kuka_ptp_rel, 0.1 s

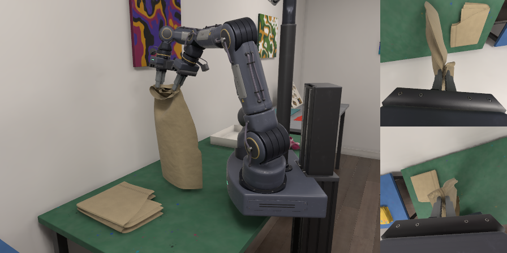R joints -17 14 -3 73 -17 87 -130, 480 -212 1277, 18 7 -98, -60 -79 -16, 9. L joints -56 29 6 78 -34 70 28, 393 -144 1272, 46 -16 -87, 60 78 17, 7. Torso joints 587. Base. Camera 210 1107 1416, 10 -97 -24, -100 -10 -2

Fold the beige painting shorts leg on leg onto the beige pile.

R: PTP_REL {A1 0.05, A2 0.45, A3 -0.14, A4 0.49, A5 -0.30, A6 -0.08, A7 0.73}
R: GRIP(6.0)
L: PTP_REL {A1 0.68, A2 -0.29, A3 0.22, A4 1.38, A5 0.62, A6 -1.89, A7 -0.11}
L: GRIP(6.3)
